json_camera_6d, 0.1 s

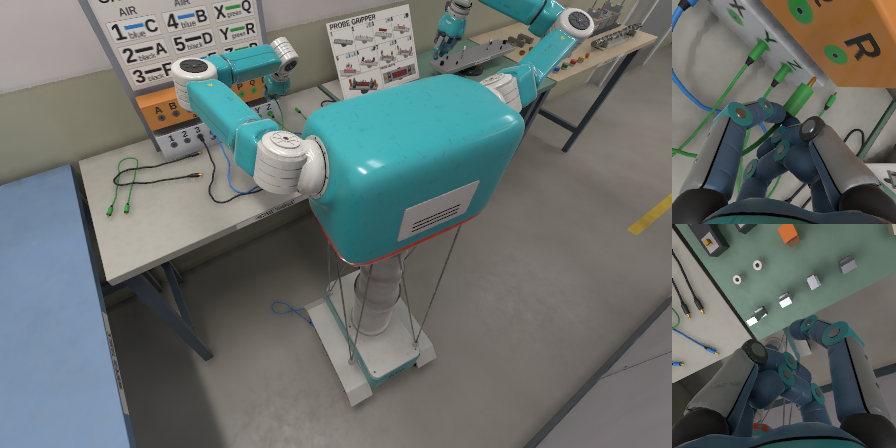R 341 -559 1066, -16 50 85, 71 66 -26, 0, tips 0 18 96, 15 0 123, 0 -16 68, -15 0 123. L -213 -439 1110, -30 17 94, -45 -90 1, 0, tips 0 -17 96, 8 0 121, 0 16 69, -7 0 121. Base. Camera 1597, 1 -62 -78
{"right": {"position": [0.341, -0.559, 1.066], "rotation": [0.687, -0.561, 0.462, 0.709, 0.658, -0.255], "gripper": 0.000, "thumb": [0.000, 0.018, 0.096], "index": [0.015, 0.000, 0.123], "middle": [0.000, -0.016, 0.068], "ring": [-0.015, 0.000, 0.123]}, "left": {"position": [-0.213, -0.439, 1.110], "rotation": [-0.842, 0.414, -0.346, -0.446, -0.895, 0.014], "gripper": 0.000, "thumb": [0.000, -0.017, 0.096], "index": [0.008, 0.000, 0.121], "middle": [0.000, 0.016, 0.069], "ring": [-0.007, 0.000, 0.121]}, "base": [0.000, 0.000, 0.000]}

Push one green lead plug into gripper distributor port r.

{"right": {"position": [0.341, -0.559, 1.066], "rotation": [0.687, -0.561, 0.462, 0.709, 0.658, -0.255], "gripper": 0.000, "thumb": [0.000, 0.023, 0.084], "index": [0.015, 0.000, 0.123], "middle": [0.000, -0.016, 0.075], "ring": [-0.015, 0.000, 0.123]}, "left": {"position": [-0.215, -0.440, 1.113], "rotation": [-0.842, 0.415, -0.346, -0.445, -0.895, 0.010], "gripper": 0.000, "thumb": [0.000, -0.024, 0.085], "index": [-0.006, 0.000, 0.112], "middle": [0.000, 0.017, 0.076], "ring": [0.006, 0.000, 0.112]}, "base": [0.000, 0.000, 0.000]}
